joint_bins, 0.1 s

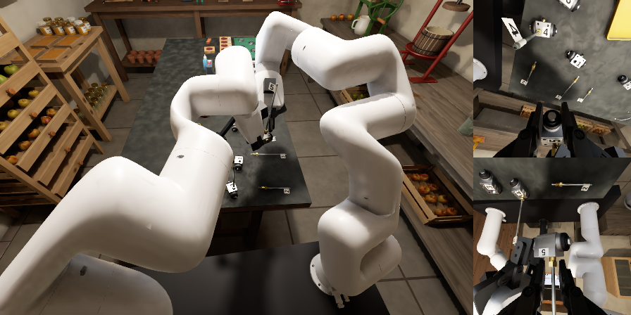R joints 19 30 -12 66 27 137 23, 432 -162 246, -80 13 -58, -13 -99 -4, 20. L joints 120 46 -98 97 56 82 129, 399 -117 212, 8 -23 -97, 94 34 0, 26. Camera -26 -10 661, 63 -8 -77, -13 -99 0

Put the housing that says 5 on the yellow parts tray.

126 121 124 140 136 121 138 5 128 128 128 128 128 128 128 0
